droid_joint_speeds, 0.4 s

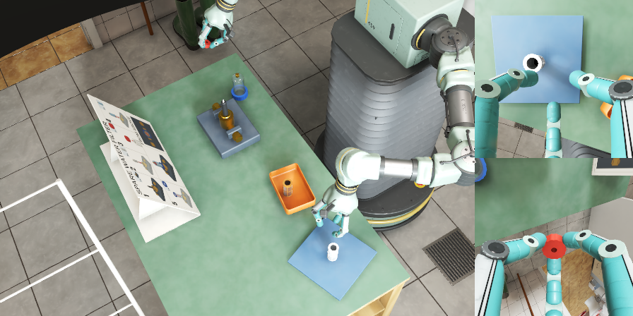R joints 115 57 -111 113 -132 87 -110, 557 -326 227, 49 -11 -87, 69 -57 46, 22, tips 0 -18 146, 17 10 146, -16 9 146. L joints 83 62 -82 99 -140 97 -32, 560 407 131, 33 12 -94, 73 -66 17, 42, tips 0 29 147, 26 -14 146, -25 -14 146. Torso joints 343. Camera 1020 938 1603, -20 -50 -84, -87 49 -9

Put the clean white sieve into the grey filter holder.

[0.00, 0.00, 0.00, 0.00, 0.00, 0.00, 0.00, 0.95, 0.000, 0.000, 0.000, 0.000, 0.000, 0.000, 0.000, 0.000, 0.000, 0.00, 0.04, 0.01, -0.08, 0.03, -0.01, -0.04, 0.70, 0.000, 0.000, 0.000, 0.000, 0.000, 0.000, 0.000, 0.000, 0.000, 0.000]
